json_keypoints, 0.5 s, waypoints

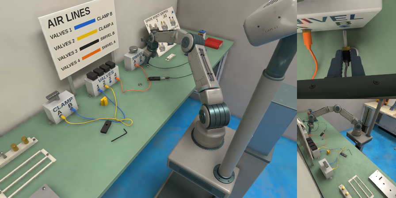R 692 -354 45, 33 -1 -94, -1 -100 1, 14. Base. Camera -53 691 810, 43 -61 -66, -82 -57 0
{"arm": {"points": [651.8, -352.8, 158.2, 692.0, -337.3, 45.0, 691.6, -370.9, 45.2]}, "base": [0.0, 0.0, 0.000]}

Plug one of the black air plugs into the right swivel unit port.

{"arm": {"points": [684.0, -353.7, 158.4, 724.4, -345.3, 45.3, 724.1, -365.3, 45.5]}}
